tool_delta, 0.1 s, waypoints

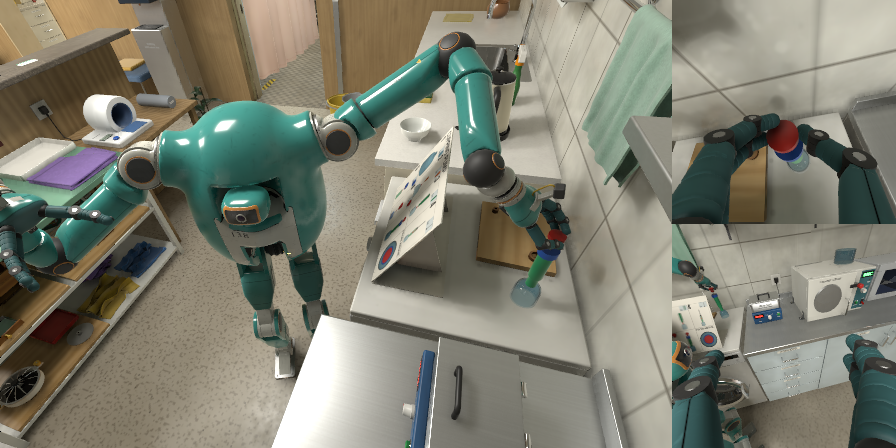R -493 405 390, 83 37 -41, -47 6 -88, 126, tips 0 -75 146, 12 74 147, -12 74 147. L 426 542 489, 74 64 -18, -42 23 -88, 22, tips 0 22 145, 12 -13 146, -12 -22 146. Base. Camera 777, -5 70 72, 100 7 0

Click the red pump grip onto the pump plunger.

R500499501499500500500 L493501504500499499486t500482493i500512495m500516495 B500500500
